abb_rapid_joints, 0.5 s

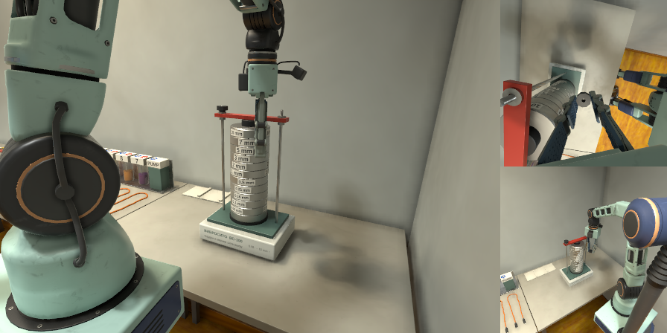R joints 33 9 20 107 -3 65 -123, 432 -111 312, 0 0 -100, -94 -34 0, 29. Torso joints 344. Base. Camera -173 -297 465, 90 31 -31, 33 -94 2
MoveAbsJ [33.3,8.6,19.7,107.1,-3.3,64.7,-122.5], vmax, fine, tool0;
g_MoveTo 29.3;
Set_torso [343.9];
Set_base [0.0,0.0,0.0];

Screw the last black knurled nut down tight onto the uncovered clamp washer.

MoveAbsJ [34.8,14.8,23.5,82.8,-5.5,83.8,-162.4], vmax, fine, tool0;
g_MoveTo 19.7;
